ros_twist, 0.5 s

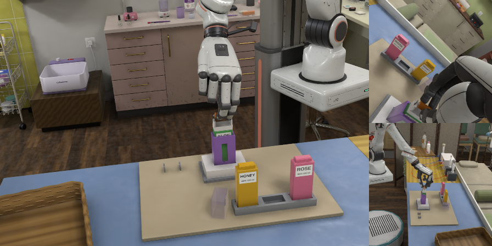R 283 -573 1022, -5 -12 -99, 94 -35 -1, 8, tips 21 51 177, 34 80 178, 10 79 178, -14 60 81, -31 59 74. Base. Camera 1193 -1130 1516, -81 39 -44, 46 88 -7

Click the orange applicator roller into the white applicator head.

twist: {linear: {x: -0.002, y: 0.000, z: -0.020}, angular: {x: 0.20, y: -0.08, z: 0.00}}
gripper: {position: 0.000}
thumb: {thumb_x: 0.000, thumb_y: 0.000, thumb_z: 0.000}
index: {index_x: 0.000, index_y: 0.000, index_z: 0.000}
middle: {middle_x: 0.000, middle_y: 0.000, middle_z: 0.000}
ring: {ring_x: 0.000, ring_y: 0.000, ring_z: 0.000}
little: {little_x: 0.000, little_y: 0.000, little_z: 0.000}
cmd_vel: {linear: {x: 0.000, y: 0.000}, angular: {z: 0.000}}
